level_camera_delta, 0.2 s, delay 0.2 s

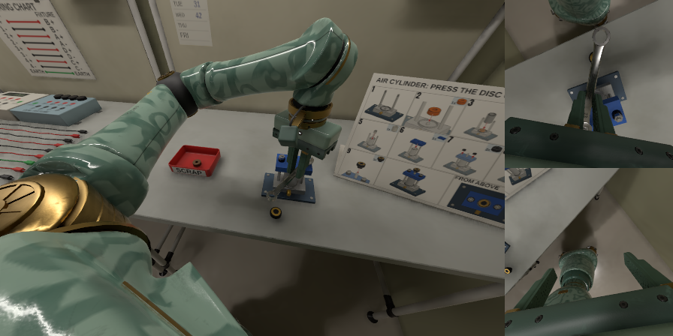R 398 131 23, 0 100 0, 75 0 -67, 110. L 97 264 269, 2 100 -2, -70 3 71, 13. Base. Head 42 44. Camera 394, 0 69 72, 100 0 0

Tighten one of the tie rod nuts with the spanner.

R499500501500500500500 L490500510502518502487 B500500500
